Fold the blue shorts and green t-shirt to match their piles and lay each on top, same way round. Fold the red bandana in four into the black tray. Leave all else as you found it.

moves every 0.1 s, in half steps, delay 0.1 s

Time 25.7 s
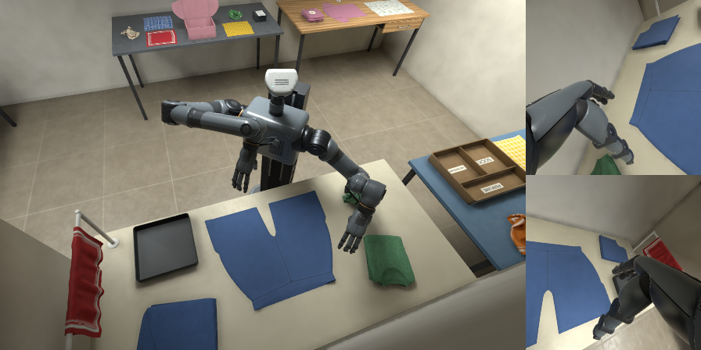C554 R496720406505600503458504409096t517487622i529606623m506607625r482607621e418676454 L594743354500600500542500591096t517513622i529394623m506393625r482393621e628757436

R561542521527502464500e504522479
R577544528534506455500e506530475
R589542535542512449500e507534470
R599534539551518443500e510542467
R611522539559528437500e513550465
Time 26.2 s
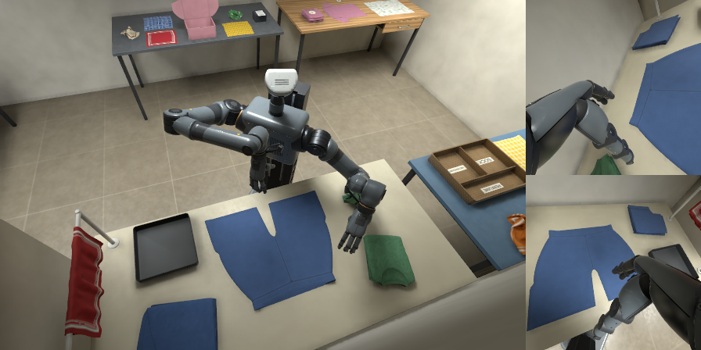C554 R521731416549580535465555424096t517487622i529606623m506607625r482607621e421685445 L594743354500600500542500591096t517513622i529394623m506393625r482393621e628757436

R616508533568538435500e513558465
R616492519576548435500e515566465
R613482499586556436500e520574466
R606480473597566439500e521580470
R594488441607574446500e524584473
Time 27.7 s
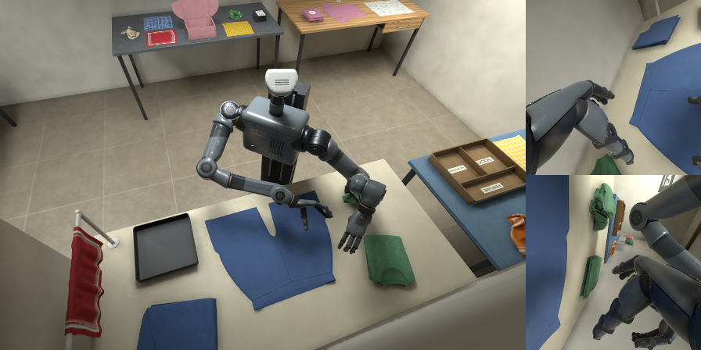C554 R573772382540557428591486539096t517487622i529606623m506607625r482607621e447742432 L595743354500600500542500591096t517513622i529394623m506393625r482393621e628757436

R507548569567526515500e530536510
R506542579562520519500e531532508
R505536589555514521500e531528508
R501526591550508521500e527524510
R496516589547502521500e524520507
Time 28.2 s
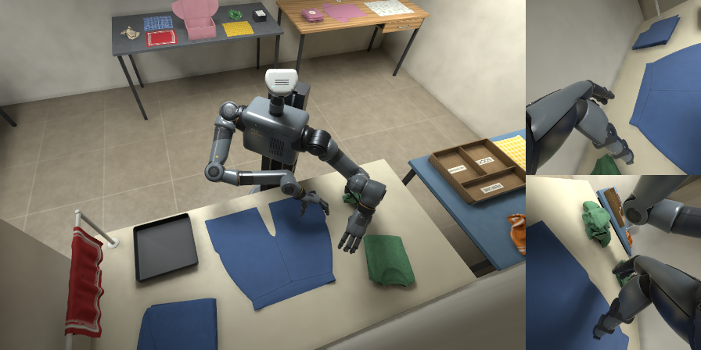C554 R574784406517593467598487514096t517487622i529606623m506607625r482607621e455751435 L595743354500600500542500591096t517513622i529394623m506393625r482393621e628757436

R493510581540500520500e521516507
R493504572533498518500e520514506
R492500562527496515500e517512506
R493498550520496511500e513510504
R495498534514496508500e509506503
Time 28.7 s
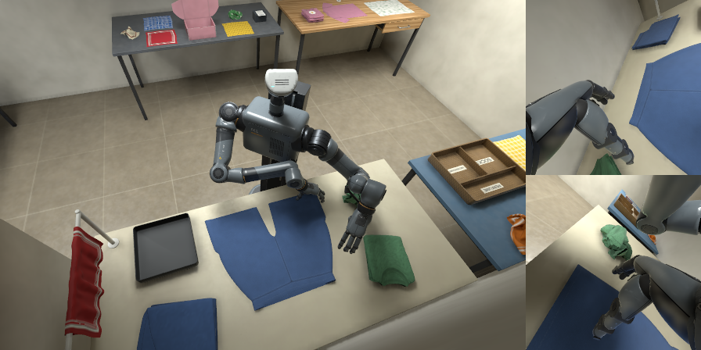C554 R571786426502600496599498514096t517487622i529606623m506607625r482607621e460755437 L595743354500600500542500591096t517513622i529394623m506393625r482393621e628757436

R496498521509498506500e507504501
hold
hold
R500500500500496500500t500501500i500499500m500499500r500499500 L496508493500506500500t500499500i500501500m500501500r500501500
R501500501500494500500t500506502i499494501m500493500r501493500 L491520483500514500500t500494502i499506501m500507500r501507500
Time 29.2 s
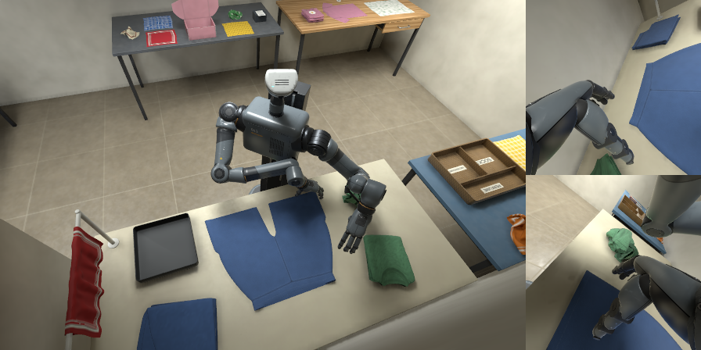C554 R571786429500600500599500516096t517487622i529606624m506607625r482607621e461755437 L594743354500600500544500590096t517512622i529394624m506393625r482393621e628757436

R504502501500494500500t500511502i499489501m500488500r501488500 L489532477500520500500t500489502i499511501m500512500r501512500
R504502501501492499500t500514501i499485501m500488500r501488500 L487540473500524500500t500486501i499515501m500512500r501512500
R503504503501490499500t500513500i499487500m500488500r501488500e504490493 L486544472500526500500t500487500i499513500m500512500r501512500
R504506504500490500500t500510499i499488500m500488500r501488500e504482487 L486544472499526501500t500490499i499512500m500512500r501512500
R504506504500490500500t500510500i500496500m500488500r501489500e506480486 L487546473499526501500t500490500i500504500m500511500r501511500
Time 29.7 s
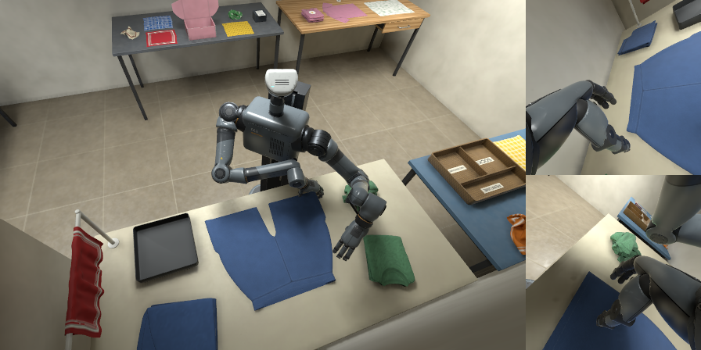C554 R572787430500600500597500524067t517504624i527587625m506590625r484589621e462753435 L591754346500600500563500578067t517495624i527413625m506410625r484411621e626758433

R506508506500490500500i500495500m500495500r500495500e504480487 L487546476500526500500i500505500m500505500r500505500
R506508506500490500500t500503500i500499500m500501500r500497500e506480486 L489546477500524500500t500497500i500501500m500499500r500503500
R506510506500492500500t500507500i500495500m500500499e507482487 L487548479499524501500t500493500i500505500m500501500
R506510506500492500500t500501500i500498500m500498500e508482489 L489548480499526501500t500499500i500502500m500502500
R506510506500490500500t500505500i500496500e508482489 L490548482499526499500t500495500i500504500r500501500
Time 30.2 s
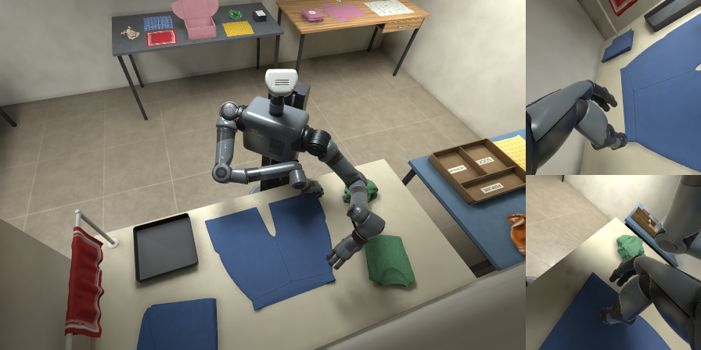C554 R574789431500600500595500533052t517514624i527581625m506584624r484583621e463748432 L588768340500600500580500560052t517486624i527419625m506416625r484417621e624759430

R509512506500490500500t500498500i500501500e510484490 L490550485499526499500t500502500i500499500m500502500
R507512504500490500500i500501500e511484491 L490550485500526500500i500499500
R507512507503490500500e511484491 L490550485500526500500
R507514507501492499500e511484491 L491550486499524501500
R507516507500494500500e511486491 L491552489499520501500
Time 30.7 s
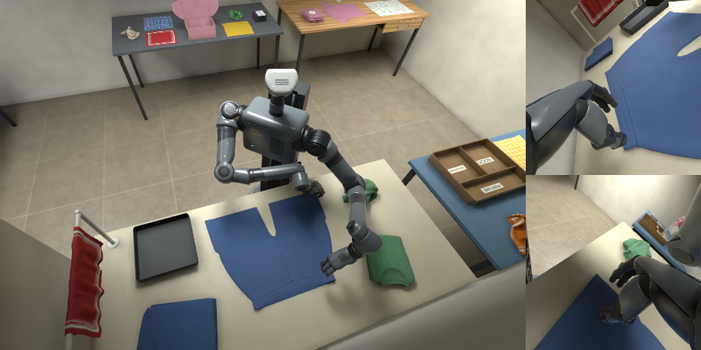C554 R576793433500600501591500541053t517512624i527582625m506582625r484583621e466743429 L585782335500600500592500538053t517488624i527418625m506418625r484418621e622759425

R507516507500494500500e511484491 L490552490500514500500
R510520507e511480491 L491554492
R510524507e513478490 L491554492499502499500
R507520507e511480491 L494542494
R503514506e508486494 L497528497
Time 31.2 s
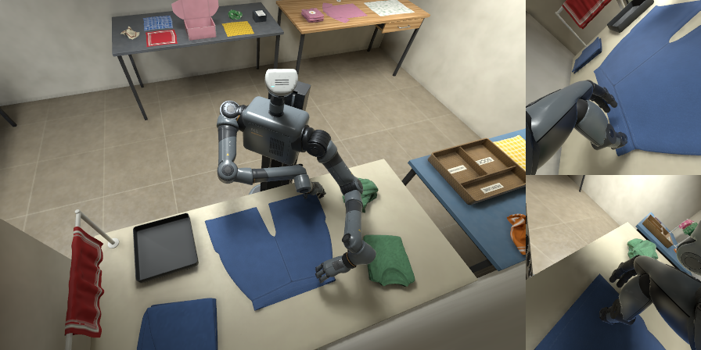C554 R579798435500600501590500544054t517512624i527582625m506582625r484583621e470738427 L583796333500600500595500532053t517488624i527418625m506418625r484418621e618762424

L497514500
hold
R500500500
hold
L500502500
R500508500 L500510500
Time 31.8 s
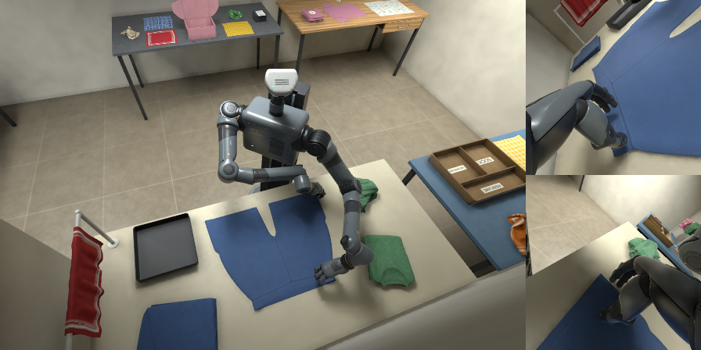C554 R579799435500600501590500544054t517512624i527582625m506582625r484583621e470737426 L583798333500600500595500532053t517488624i527418625m506418625r484418621e618762424

R500516500 L500518500
R500518500 L500520500
R500518500 L499518501
R499516501 L499518501
R500512503 L500516500
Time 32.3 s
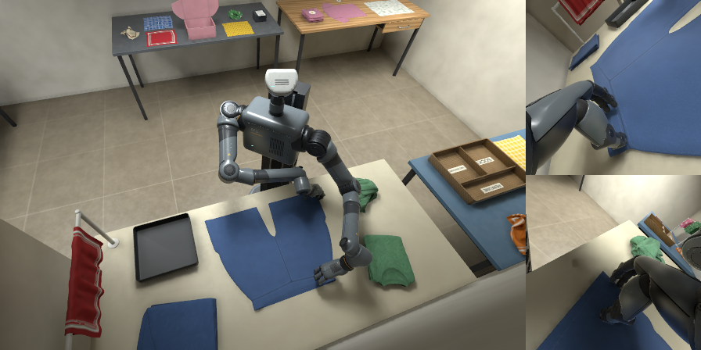C554 R579803435500600501590500544054t517512624i527582625m506582625r484583621e470739427 L583803333500600500595500532053t517488624i527418625m506418625r484418621e617764425

R501508501 L500510500
R500506500 L500506500
R500506500 L500506500
R500506500 L500506500
R499506501 L499506501
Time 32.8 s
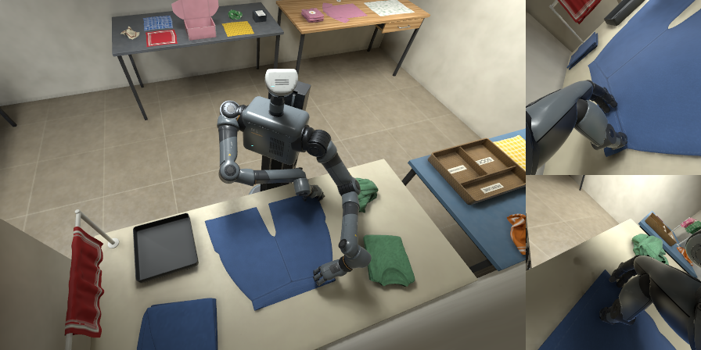C554 R579806435500600501590500544054t517512624i527582625m506582625r484583621e471740427 L583806333500600500595500532053t517488624i527418625m506418625r484418621e617764425

R499506501 L499506501
hold
R499504499
hold
Rt500499500
Lt500501500
L500504500
R500506500 L500506500
Rt499499500m500499500
L501506501m500499500
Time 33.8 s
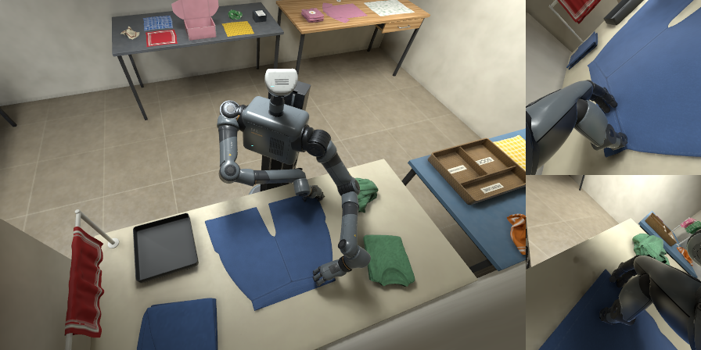C554 R579806435500600500590499544054t517511624i527582625m506582624r484583621e471740428 L583806333500600499595500532054t517489624i527418625m506418624r484418621e616764425

R499506499
Rt500502500i500498500m500498500r500497500 Lt500498500i500502500m500502500r500502500
R496506499t500507500i500496500r501494500 L500508500t500493500i500504500r501506500
Rt501515499i499492500m500496500 Lt501485499i499508500m500504500
Rt501520497i499489499m500495499r500495500 Lt501480497i499511499m500506499r500505500
Rt502520496i499489498m500493499r500496500 L500508500t502480496i499512498m500507499r500504500
R499506499t502513498i499492499m500493500r501494500 L499508499t501488498m500507500r501506500
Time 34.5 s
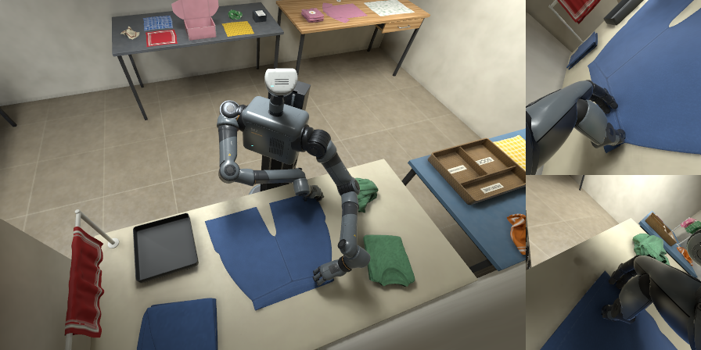C554 R579806435500600500590499544034t516524622i526573624m506577624r485576621e471740428 L582806333500600499595500532034t518474622i526425625m506423624r485424621e616764425

R497506497t501505499r501494500 L499506499t500496499i500506499r501506500
R496506499t500498501i500500501m500498500r500497500 L499506499t499503501i500501500m500501500r500503500
R494506497t500493502i500503501m500500501r500501500 L499506499t499508502i500498501m500500501r500499500
R494506497t500490502i500505501m500501501 L499506499t498511502i500496501m500498501r500497500
R494506497t500493502i500502501m500499501r500500499 L496506499t499508502i500498501m500500501r500500499
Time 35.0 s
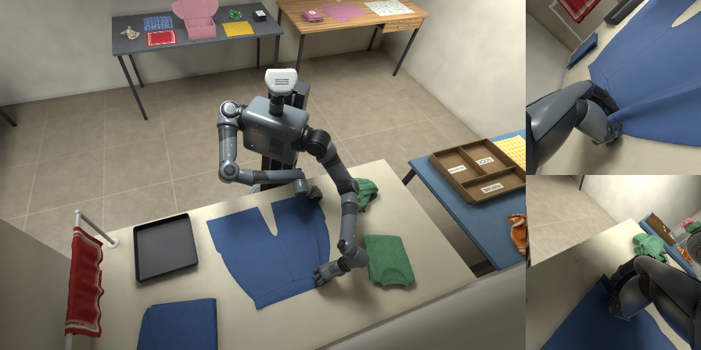C554 R578806435501600501590499544026t517528622i526569624m506572624r485572621e470740428 L582807332500600499595500532025t518471622i526431624m506429623r485429621e616764424

R494508497r500499500 L496508499t499501501m500499501r500505500
R493508496t500500501i500498500m500498500r500497500 L496508499t500493499i500502500m500501500
R493508496t500503500m500499500r500495500 Lt501483496i499507498m500503499
R491508494t501513497i499491498m500496499r501494500 L494508497501500501500t503473491i499513496m500507498
Rt502525492i499485496m500492498 L494508497t504468487i499518495m500509498r500501500
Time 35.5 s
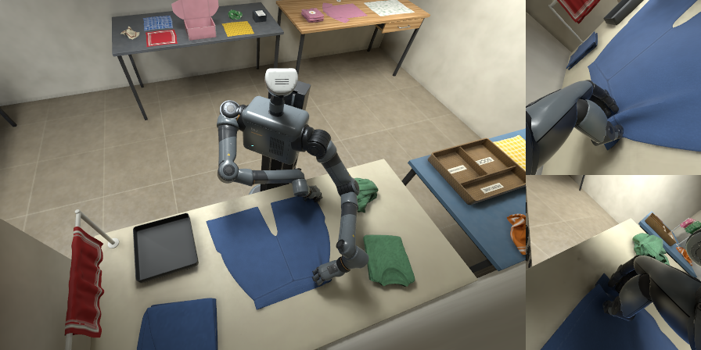C554 R577806434501600500590499544027t517527623i526570625m506571624r486568621e469740427 L581807332500600500595500532018t518467621i525433623m506430623r486433621e615765424

R493506496t504533486i498480494m500489497 L497506497i499515495m500508498r500502500
Rt504529486i499483494m500490497r500497500 L499504499t502481491i499514496m500508499r500503500
R496506499t504523489i499485495m500492498r500496500 L499506499t502480490i499516495m500508498r500504500
R496506499i499484495m500493498 L497506497t502479489i499517494m500508498r500504500
R496506499t504522489i499483494m500492498r500496500 L497508497t502478489i498518494m500509498r500504500
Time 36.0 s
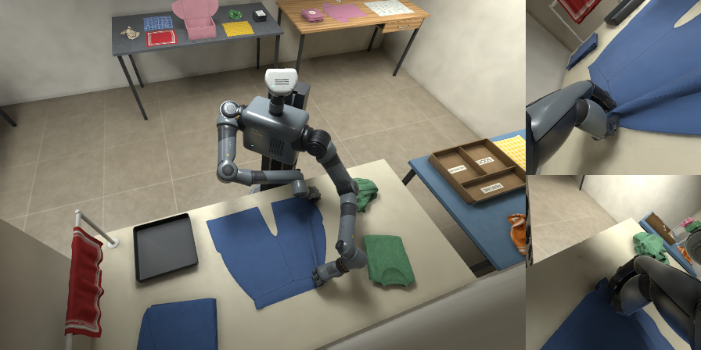C554 R576807434501600501590499544001t517543619i525560623m506563623r486563621e468740427 L580807332500600500595500532002t519455619i525438623m506436623r486436621e615765424

R494508497t505524488i498482493m500490497r500496500 L494508497t502477488i498519493m500509497
R493508496i498481493 Li498520493m500509497r500502500
R493506496t505525486m500490496r500497500 L496508496t503476487m500510497r500502500
R493508496t505526486i498480492m500489496r500497500 L494508497t503475487i498521492
R493508496t505527485i498479491 L494508497t503475486r500502500
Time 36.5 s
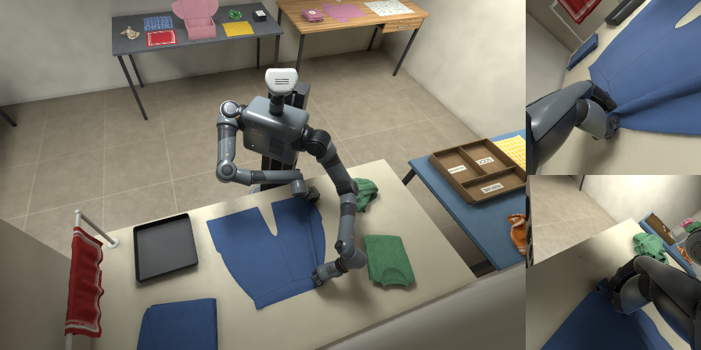C554 R575806433501600501590499544000t516544620i525559623m506561623r486558621e467740427 L579807331500600500595500532001t519456619i525438624m506438623r486440621e615765423

R491508494 L494508497t503474486i498521491m500510496r500502500
Rm500489495r500498500 Li498522491m500511496
L497510497
R496506496t506528485 Lt503473485
L499508499r500501500
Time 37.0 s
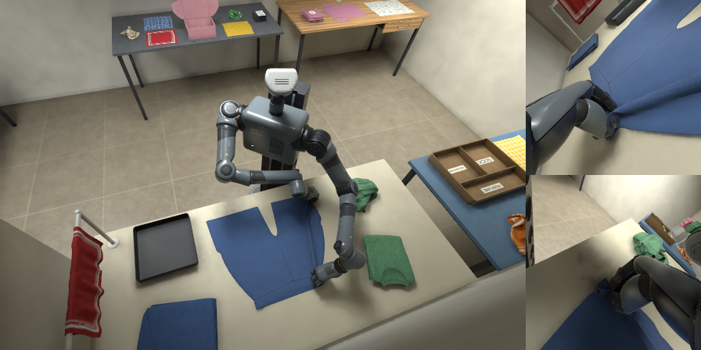C554 R574806433501600501590499544000t516544620i525558623m506561624r487556622e466740427 L577807331500600500595501532001t519456620i525438624m506438624r486442621e614765423

R497508497i498479491
Rt506528484m500488495r500499499 L501508499i498523491
hold
Rr500498500
Rt506529484i498478491 Li498523490m500511495r500501500
Rm500488495 Lt503472484
R497506497
R493496496i498478490m500487495 L499502499r500501499
R486482494t507530483r500498499 L496496499
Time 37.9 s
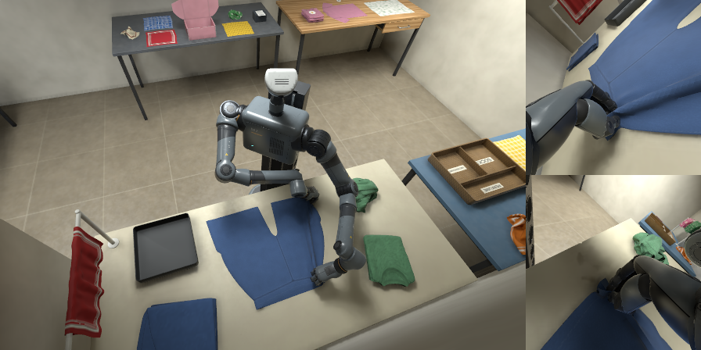C554 R574806433501600501590499544000t515543621i524557624m506561625r487555622e466739427 L577806331500600500595501532001t519456620i525438625m506438624r487443622e614765423

R482464493499500501500 L491486497
R477452492t507531483i498478490m500487494 L487476496
R473450493 L486472494
R472450492t507531482i498477489 L486474494
R470452490500502500500m500486494r500498500 L486476494500500497500
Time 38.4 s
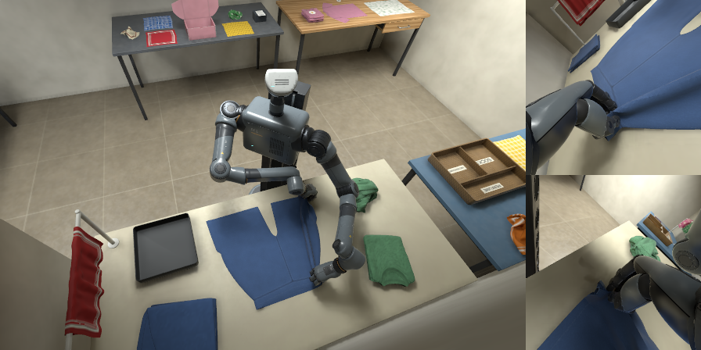C554 R568795431500600500590500544000t515544621i524557625m506560625r487553621e458734426 L575801330500600500595500532001t519455620i525438625m506438624r487443621e614764421

R469456489501502499500t507532482 L484478493501500496500
R466456489503500497500 L482478493503500494500m500512495
R463456489504500496500 L480478494503500494500
R462458487503502494500i498476489 L480478494503500494500r500501500
R459462488503502494500m500485493 L479478493500500494500i498524490
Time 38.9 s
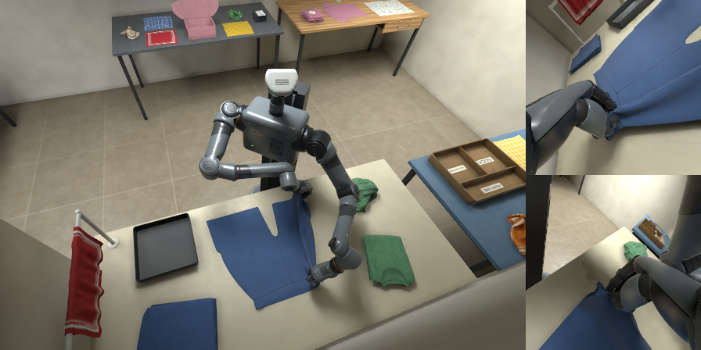C554 R559782428503600501591496542000t515544621i524557625m506560626r487552621e447730428 L570795328504600502595495532001t519456620i525438625m506439624r487443621e613762416

R457464486503500494500t507532481r500499500 L479480493501500493500
R456466485503500494500r500498500 L476482493503500494500
R455468486503500494500i498476488 L477484492503500494500
R453470485504500496500 L477484492501500493500
R452470483506502494500 L474484492501500493500
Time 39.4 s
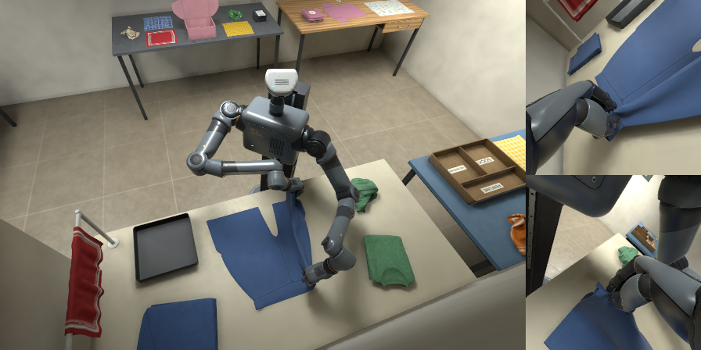C554 R546772424509600503590490542000t515544621i524557625m506560626r487551622e434729433 L564790326510599504594489532001t519456620i525438625m506439624r487444621e610759410

R450474482504502493500 L474486492501502493500
R449478483503500494500 L474486492501502493500
R449480483503500494500 L474488492501500493500t503471484
R449482483504502493500 L474490492503500494500
R448484482503502494500 L472490492503500494500
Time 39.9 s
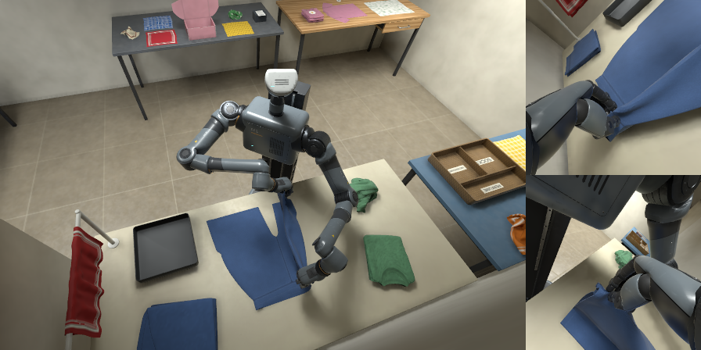C554 R533765419516598506590483540000t515544621i524557625m506560626r487551622e423729441 L557787324517598506593482531001t519456620i525438625m506439624r487444621e606757404

R446488483503500494500e468498530 L470490490503500491500m500512495r500501500
R445490482504500493500e470498530 L472494492503500491500t503471483i498525489
R446492481504500493500 L473496490501500493500
R446496483503500494500 L473498490501500493500
R446502483503502494500 L472498492501500493500
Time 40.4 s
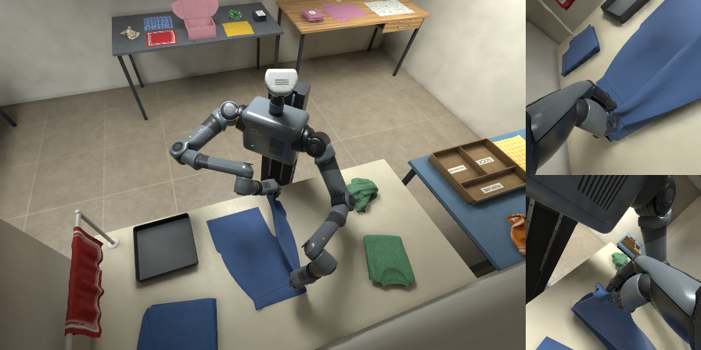C554 R518762414523597509589475539000t515544621i524557625m506560626r487551622e414730450 L550785321524597508592475531001t519456621i525438625m506439625r487445621e600754397

R445504482503502494500 L472500492501500493500
R443506481503500494500 L470500490501500493500
R445508482506500494500 L472502492501500493500
R448508482504502493500 L473502490501500493500
R448510482503502494500 L473502490501500493500
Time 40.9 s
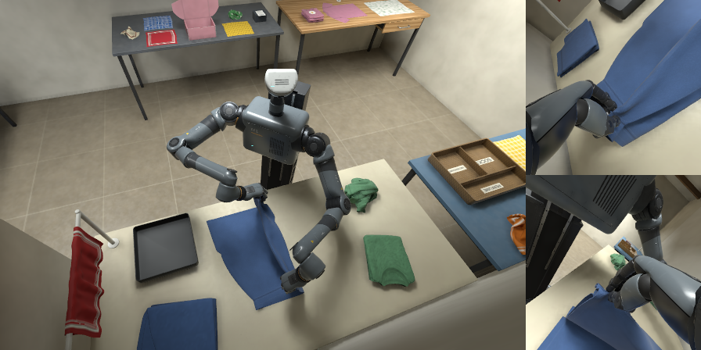C554 R502764409529595512587469537000t515544621i524557625m506560626r487551622e410733458 L542785319531595510590468530001t519456621i525438625m506439625r487445621e592752392

R446512483503500494500 L474504492501500493500
R448518482503500494500e492502514 L473508493501502493500
R448522482503502494500 L473510493501502493500
R449526483504502493500 L474510492501500493500
R452528483504500493500 L476512490503500494500
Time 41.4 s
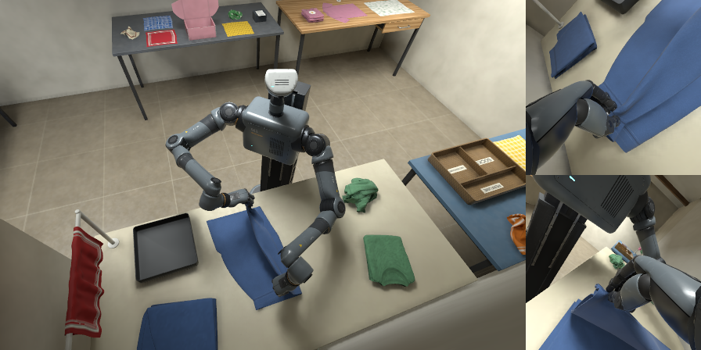C554 R489768405535593513586463535000t515544621i524557625m506560626r487551622e408734462 L536787317536592512588462529001t519456621i525438625m506439625r487445621e586751389

R453530485503500494500 L477512492501500493500
R455532486503500494500 L477514492503500491500
R456534485503502494500 L477516494503500491500
R457538486503502494500 L479516493501500493500
R459540488503500494500 L479518493501500493500
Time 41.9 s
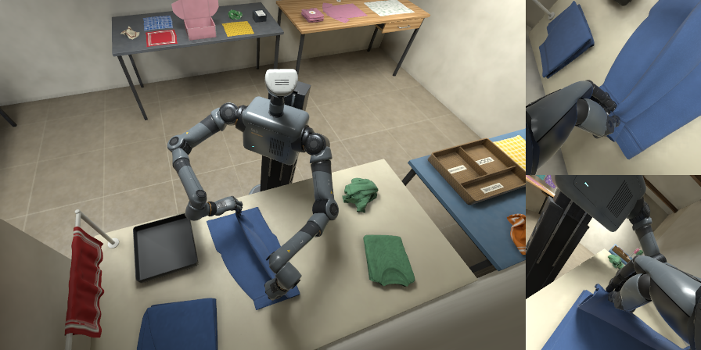C554 R475778400542589516583455533000t515544621i524556625m506560626r487551622e409739464 L529791314544589515584454528001t519456621i525438625m506439625r487445621e575748385

R462540487504500493500 L480520494501500493500
R465542487504502493500e511510491 L483520494501500493500
R466546489503502494500 L484520493501500493500
R469548492503502494500 L484522496503502491500
R472550492503502494500 L484522496503502491500
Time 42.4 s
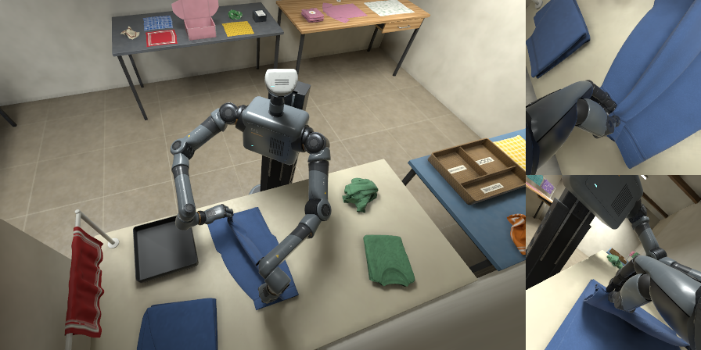C554 R465790397548586519580448531000t515544621i524556625m506560626r487552622e413743461 L524797313550585517581448527001t519456621i525438625m506439625r487445621e566745383

R473548490501500493500 L487522496501500493500
R479538493503500494500 L491518497500500494500
R487526496 L496512496500500494500
R494514500500500500500
L500500500
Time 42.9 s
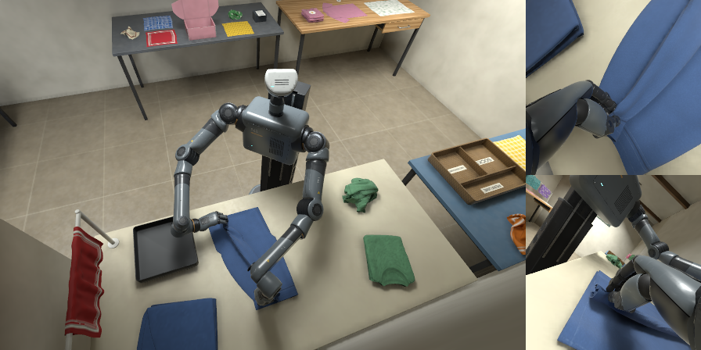C554 R460800395553582520577443529000t515544621i524556625m506560626r487552622e418747457 L521802312555582519577442526001t519456621i525438625m506439624r487445621e558742383

hold
hold
R497500500500502503500i498477489r500498499 L500500500500500503500i498525490
R497500500499502504500t506521489i499484493m500490495r500502499 L499498499500500506500t501481490i499518493m500508496r500497500
R499498501497500506500t503500499i500499498m500500498r499511500 L497496500497500509500t499501500i500505498m500500499r499492500
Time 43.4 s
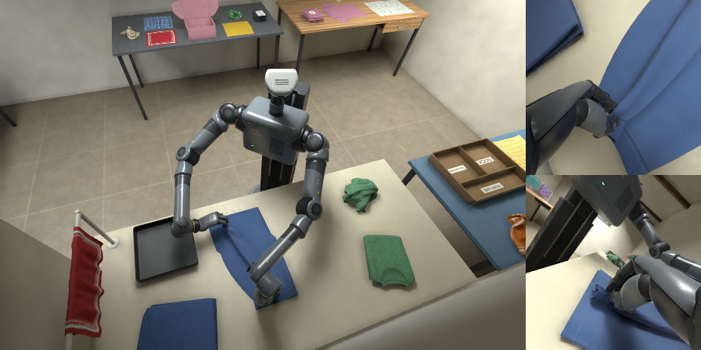C554 R460801395552583520578444529000t515544621i524556625m506560626r487553622e417747457 L521802312554582518578443526001t519456621i525438625m506439624r487445621e559743383

R499498501497500509500t502484502i501510500m500506499r499516500 L497494500496500510500t498516503i500496500m500494500r499491500
R500498500496502510500t502481503i501512500m500507499r499512499 L499496499497500511500t498519503i501494500m500493500r499490500
R499498499496502510500t501489503i500505501m500500499r500500499 L497496500497500511500t498514502i500498500m500499500r500498500
R497500500496500510500t500493501i500503500m500502500r500500499 L497498500497500511500t499510501i500496500m500497500r500495500
R500500500496500510500t500493500i501506500m500506500r499506500e489486503 L499500501497500511500t500509500i501492500m500493500r499492500
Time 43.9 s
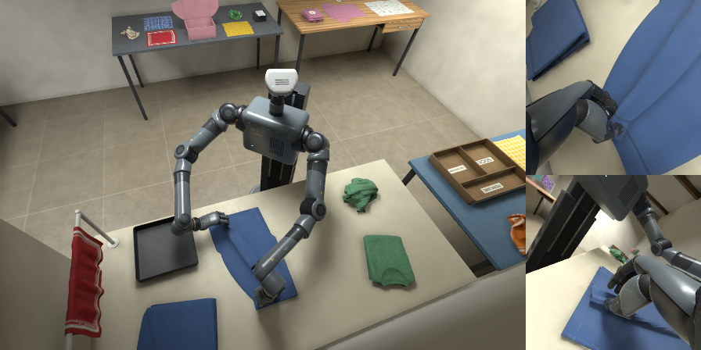C554 R459801395545588516582452530020t517528624i525565625m506565624r486565621e415745460 L520801311545588516583452528022t517473624i525434625m506434624r486434621e565746384

R500498500496500510500t500488499i501513500m500513500r499513500 L499498501496500510500t500513500i501486500m500486500r499486500
R499498499496500510500t500484500i502517500m500517500r499515500 L500498500496500510500t500516500i502483500m500483500r499484500
R500500500497500511500t500482500i502517500m500518500r498517500 L500498500497500511500t500517500i502483500m500483500r498483500
R499498501497500511500t500486500i501513500m500514500r499514500 L500500500497500511500
R497498500496500510500 L500500500497500511500
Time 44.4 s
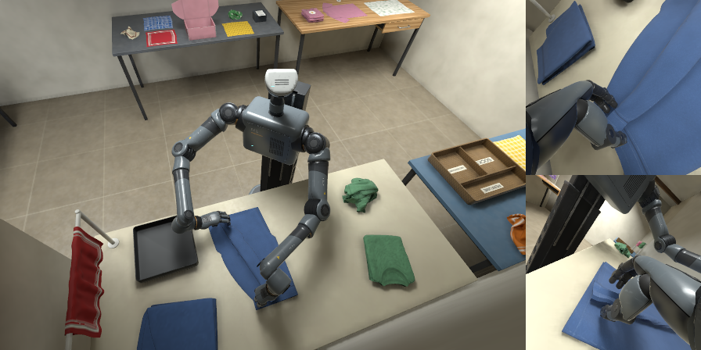C554 R458801394536592513587462532058t517510624i527584625m506585625r484584621e413742461 L520801311536593512588462529062t517492624i527413625m506414625r484414621e570749386

R499500499496500510500 L500500500497500511500
R500500500494500511500 L499498501497500511500
R499498501496500510500t500499500 L501500501496500510500
R499498501497500509500 L500500500497500509500
R500500500497500506500 L500500500497498506500
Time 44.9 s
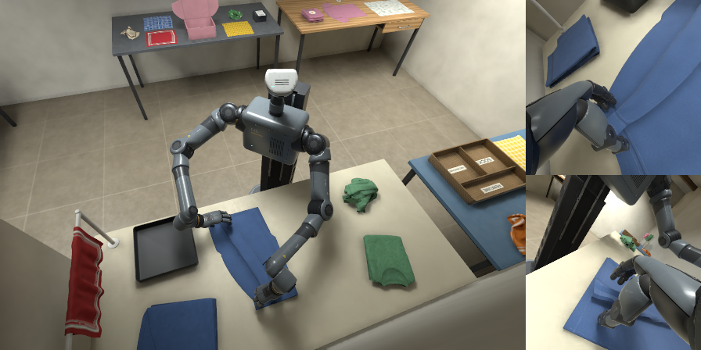C554 R458801394527596510590471533069t517504624i527589625m506590624r484590621e411741462 L519801311527596509591471530070t517497624i528410625m506410624r484410621e574752387

hold
L500500500500500500500
hold
hold
hold
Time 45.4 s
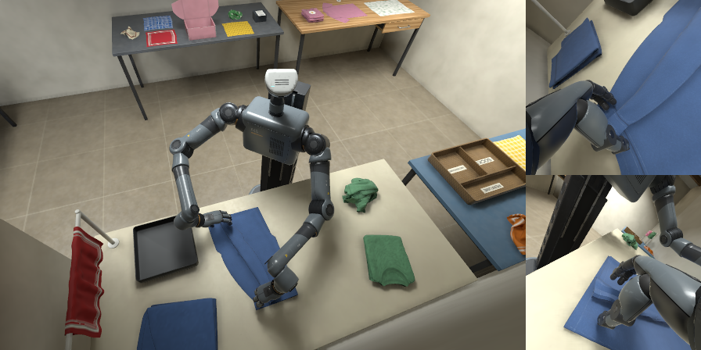C554 R457801394525597509591474533070t516503624i527589625m506590624r484590621e411740462 L519801311525597509591474531070t517497624i528410625m506410624r484410621e575753388

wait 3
R507498501500500506500 L501498501499500507500
R516498504497500511500 L503498503497500511500
R523496508493502516500 L507498504496500516500
R526496508492502520500 L506496506494500520500
R524498507493502521500 L504498504492500523500
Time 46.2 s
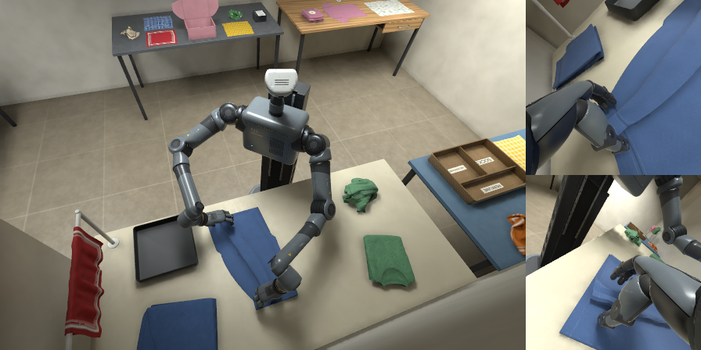C554 R461800395515599505593484533070t516503624i527589625m506590624r484590621e409739464 L520800311515599506593484532070t517497624i528410625m506410624r484410621e580756391

R520498506493502521500 L503500503493500521500
R513500504493502521500 L504502501493500521500
R506502503493500521500 L504502501493500521500
R504504501492500520500 L504504501493500521500
R504506501492500520500 L501506501493500521500
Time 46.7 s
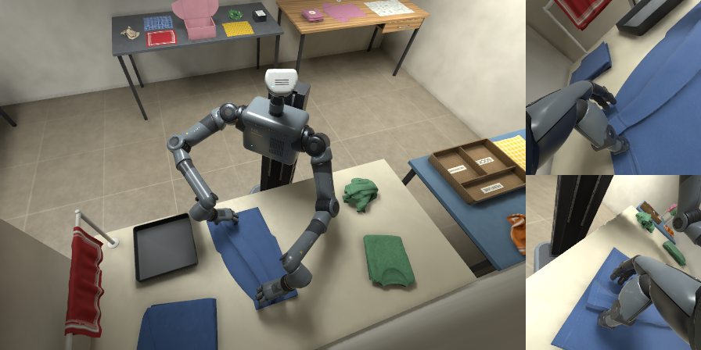C554 R464801396494600499594506532070t516503624i527589625m506590624r484590621e408736464 L520800312495600498595506532070t517497624i528410625m506410624r484410621e586762397

R501508501492500520500 L499506501493500521500
R499506501493500518500 L497506500494500520500
R494502500 L494504497
R487500496500500503500 L489502497
R480500494 L483500494
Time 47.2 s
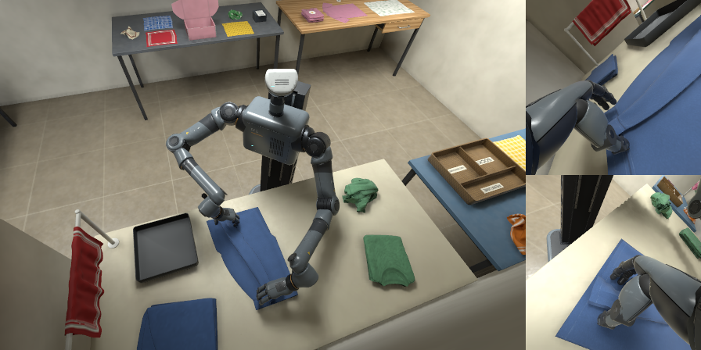C554 R463802395480598493593521531070t516503624i527589625m506590624r484590621e408735463 L518802311480598494593521531070t517497624i528410625m506410624r484410621e586764400

R476500493 L477498492
R470500490e496488501 L472498492
R467500490 L470500493
R466500489 L470500490
R466500489 L470500490
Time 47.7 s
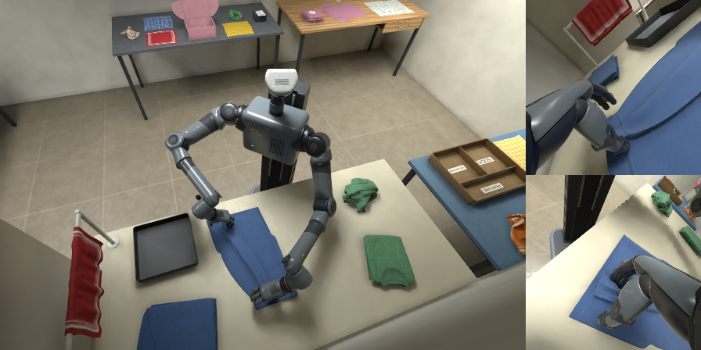C554 R455802393480598494593521531070t516503624i527589625m506590624r484590621e407733464 L512802309480598494593521531070t517497624i528410625m506410624r484410621e580763397

R467500490 L472498492
R469500492 L474498492
R472500492 L476500490
R472500492 L476500493
R472500492 L476500493
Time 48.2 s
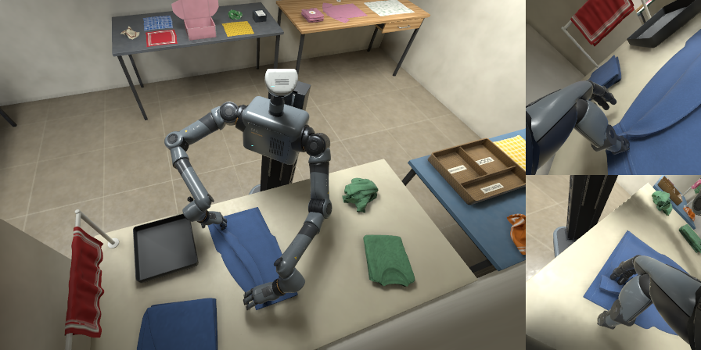C554 R446802391480598494593521531070t516503624i527589625m506590624r484590621e406732464 L504802307480598494593521531070t517497624i528410625m506410624r484410621e574760394

R473498490 L476498493
R474498492 L477498492
R474500492 L477498492
R472500492 L479498493
R474498492 L479498493
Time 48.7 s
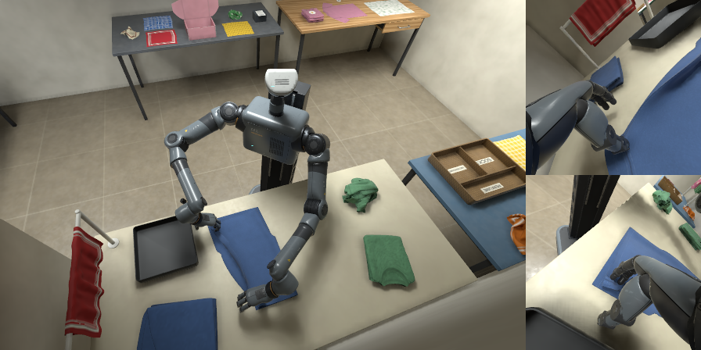C554 R439802388480598494593521531070t516503624i527590625m506590624r484590621e407731463 L498802304480598494593521531070t517497624i528410625m506410624r484410621e569758391

R479498493 L483500494
R486500497 L487500496
R493500499
hold
L500498500
